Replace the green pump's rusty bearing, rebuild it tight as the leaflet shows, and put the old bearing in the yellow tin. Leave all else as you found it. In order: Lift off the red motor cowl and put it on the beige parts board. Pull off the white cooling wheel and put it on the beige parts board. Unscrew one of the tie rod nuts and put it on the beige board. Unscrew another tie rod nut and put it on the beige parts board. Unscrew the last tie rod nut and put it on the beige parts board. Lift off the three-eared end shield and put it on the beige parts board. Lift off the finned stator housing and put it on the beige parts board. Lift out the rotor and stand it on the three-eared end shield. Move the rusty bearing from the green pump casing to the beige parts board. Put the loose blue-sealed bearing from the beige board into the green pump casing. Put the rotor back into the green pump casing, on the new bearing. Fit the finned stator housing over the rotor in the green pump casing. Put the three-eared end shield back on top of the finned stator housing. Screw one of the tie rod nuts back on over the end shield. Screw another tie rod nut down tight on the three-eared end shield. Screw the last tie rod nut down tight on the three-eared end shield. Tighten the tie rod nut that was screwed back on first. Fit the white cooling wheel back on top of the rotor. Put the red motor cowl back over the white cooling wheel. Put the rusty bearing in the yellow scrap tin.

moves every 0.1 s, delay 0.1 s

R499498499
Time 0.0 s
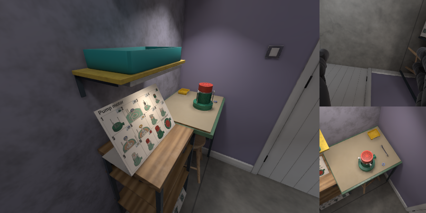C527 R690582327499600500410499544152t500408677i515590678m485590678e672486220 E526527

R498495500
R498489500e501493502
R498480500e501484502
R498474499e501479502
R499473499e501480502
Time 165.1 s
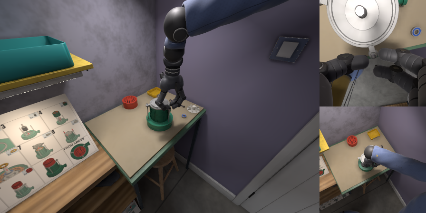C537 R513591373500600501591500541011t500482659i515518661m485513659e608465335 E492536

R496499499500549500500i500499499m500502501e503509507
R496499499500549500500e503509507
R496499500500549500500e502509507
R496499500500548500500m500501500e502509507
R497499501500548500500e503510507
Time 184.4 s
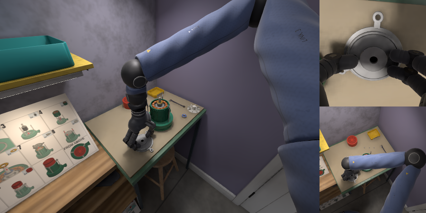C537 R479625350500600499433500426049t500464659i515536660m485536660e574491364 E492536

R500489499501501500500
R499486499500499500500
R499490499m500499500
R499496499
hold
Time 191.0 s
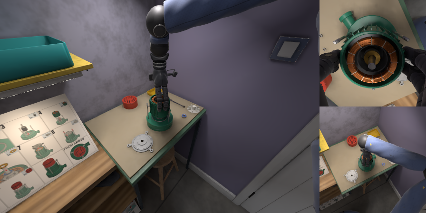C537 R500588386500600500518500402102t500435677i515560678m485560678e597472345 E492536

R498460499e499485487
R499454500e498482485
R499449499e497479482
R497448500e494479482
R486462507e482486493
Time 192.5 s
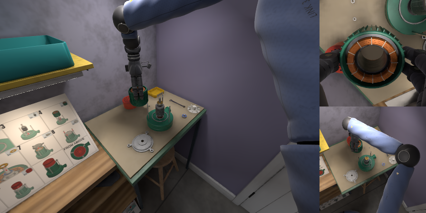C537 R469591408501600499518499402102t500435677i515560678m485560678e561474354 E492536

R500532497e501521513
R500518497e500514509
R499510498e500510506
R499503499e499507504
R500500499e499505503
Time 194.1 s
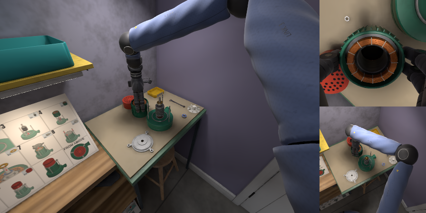C537 R469609408500600500518500402102t500435677i515560678m485560678e561485362 E492536

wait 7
Rt500532497
R499500498t500516500i500488500m500488500
R499502498t500499500i500501500m500501500
Rt500499500i500502500m500502500
R499502499t500498500i500503500m500503500
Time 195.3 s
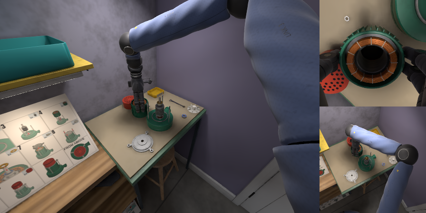C537 R469609408500600500518500402105t500433676i515561678m485561678e561486362 E492536

Rt500497500i500504500m500504500
Rt500493500i500508500m500508500
Rt500495500m500506500
Rt500498500i500504500m500504500
Rt500501500
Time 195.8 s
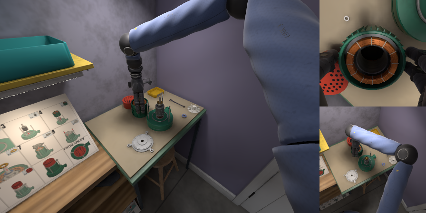C537 R469610409500600500518500402119t500427676i515569678m485569678e561486363 E492536

Rt500502500
R499499499500499500500
R499498499500498500500
R499497499
R499495499500501500500
R499490499
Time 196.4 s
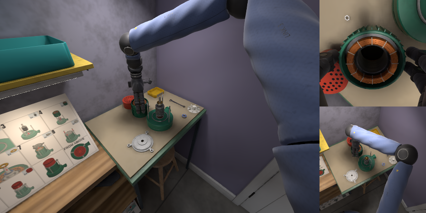C537 R469610409500600500520500402118t500429676i515569678m485569678e561486362 E492536

R500485499501499500500
R500480499
R499476498500501500500
R499480499
R499490499
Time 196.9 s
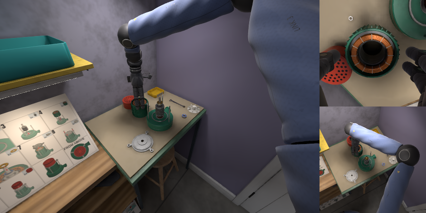C537 R469601408500600500519500402118t500429676i515569678m485569678e562482360 E492536

hold
R499499499
Rt500501500i500499500m500499500
R499494499500501500500t500509500i500491500m500491500
R499488499t500512500i500488500m500488500
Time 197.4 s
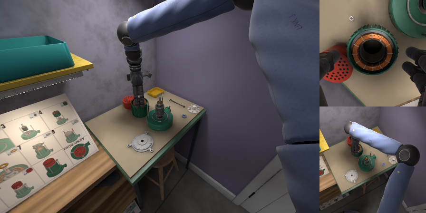C537 R469599408500600500519500402117t500430676i515569678m485569678e562481359 E492536

R500480498i500488500m500488500e498490493
R502474497t500506500i500488500m500488500
R506472494t500504500i500488500m500488500
R512476490t500505500i500488495m500488495
R518481487t500507500i500488490m500488489
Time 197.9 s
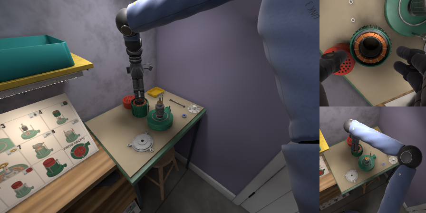C537 R471588407500600500518500402085t500442676i515550678m485550678e564475355 E492536

R521485486t500508500i500487483m500487483
R521487484t500512493i500495492m500496492
R521488483t500512489i500496493m500496493
R522488483t500512485i500499497
R522488484t500509493i500498498m500498498e521492490
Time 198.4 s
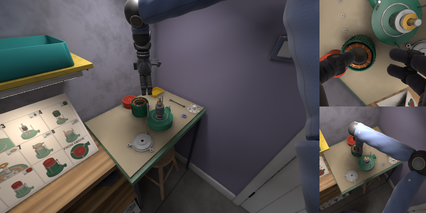C537 R482581399500600500518501402054t500459668i515535663m485536662e577470350 E492536

R522489484t500509501i500493497m500493497
R521488483t500499501i500500499m500500499
R522489483t500500496i500500499m500500499
R522490484t500497493i500503500m500503500
R519497486i500502500
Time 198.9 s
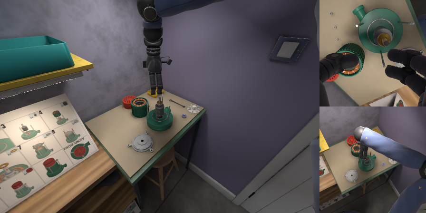C537 R495576391499600500518501402045t500465662i515533660m485533660e590466344 E492536

R514507489
R507513493
R502512497
R499507499
hold
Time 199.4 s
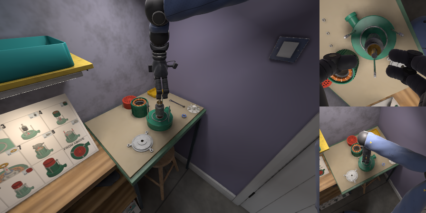C537 R500580387500600500518500402048t500464658i515534660m485534660e597468343 E492536

hold
R500499498e499499499
R500505498
R499511498
R499519499
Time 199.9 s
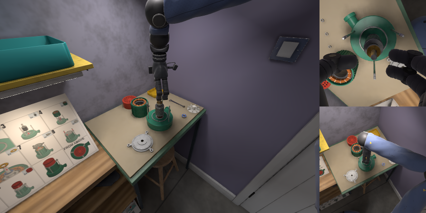C537 R500582387500600500518500402048t500464658i515535660m485534660e597468343 E492536

R499524499
R499526498
R499525498e499513511
R499524498e498512510
R499521498
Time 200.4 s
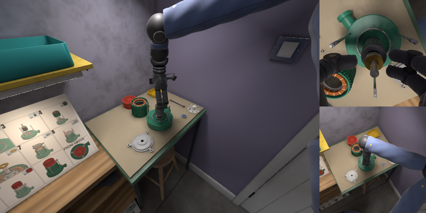C537 R500596387500600500518500402048t500464658i515535660m485534660e596475348 E492536

R499516499
R499510499
R499504499
hold
hold
